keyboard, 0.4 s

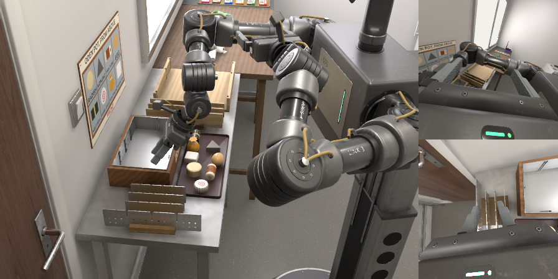R -146 844 1088, -58 80 -12, -6 11 99, 41. L 139 472 1110, -25 7 97, 97 2 25, 110. Base. Camera 1068, 1 58 81, 100 -1 0

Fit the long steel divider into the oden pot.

R> d5 f49 s66 i4 e6 l7 x16
